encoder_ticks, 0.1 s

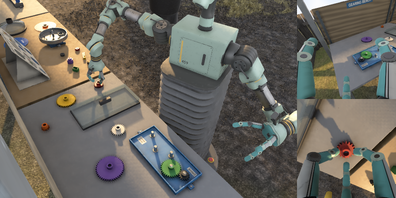R joints 69 105 -96 119 -122 75 -80, 233 -546 49, 2 -4 -100, -23 -97 3, 39, tips 0 -28 147, 24 14 146, -24 14 147. L joints -5 40 47 124 -107 89 -128, 407 378 276, 76 -61 -21, -54 -79 30, 142, tips 0 82 147, 71 -41 147, -71 -41 147. Torso joints 407. Base. Camera 1110 375 1042, -62 -39 -68, -55 84 2
2830,3240,955,3404,655,2899,1134,39,0,-28,147,24,14,146,-24,14,147,1993,2504,2581,3460,835,3064,595,142,0,82,147,71,-41,147,-71,-41,147,407,0,0,2048

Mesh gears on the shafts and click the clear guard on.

2822,3219,929,3365,689,2863,1121,29,0,-24,146,20,12,145,-20,11,146,1993,2504,2582,3460,835,3064,595,142,0,82,147,71,-41,147,-71,-41,147,407,0,0,2048
